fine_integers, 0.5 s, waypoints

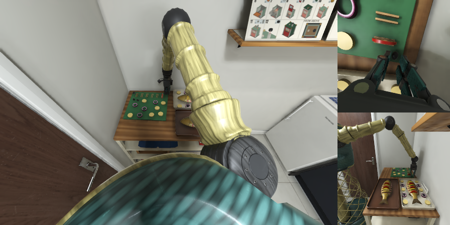R 784 -603 48, 1 0 -100, 64 -76 0, 25. Base. Head -40 50. Camera 109 -51 789, 49 -41 -77, -65 -76 0
78420,-60261,4823,-29497,-10765,-153,2490,0,0,0,-7026,8814

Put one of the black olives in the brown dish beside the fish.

78356,-60217,3262,-29525,-10857,-220,2493,9,1,4,-7023,8814
